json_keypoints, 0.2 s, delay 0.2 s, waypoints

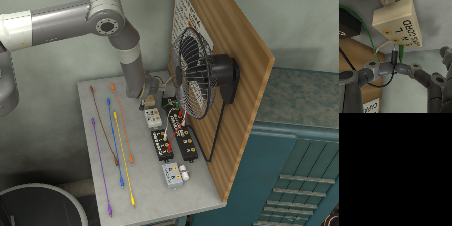R 678 187 75, 43 65 -63, -84 55 0, 3, tips 0 -16 159, 30 94 177, 0 10 161, -30 93 177. Base. Camera 222 -960 1211, 30 61 -73, 93 -37 7
{"arm": {"points": [626.9, 109.4, 150.3, 687.5, 181.1, 74.7, 668.6, 193.5, 74.8], "thumb": [0.0, -16.3, 159.0], "index": [30.3, 93.5, 176.5], "middle": [0.0, 9.5, 161.3], "ring": [-30.3, 93.4, 177.0]}, "base": [0.0, 0.0, 0.000]}

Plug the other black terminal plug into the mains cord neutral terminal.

{"arm": {"points": [626.9, 109.4, 138.3, 686.5, 181.8, 62.7, 669.7, 192.9, 62.8], "thumb": [0.0, -7.3, 153.8], "index": [30.3, 94.0, 176.3], "middle": [0.0, -3.4, 153.1], "ring": [-30.3, 93.5, 176.9]}}
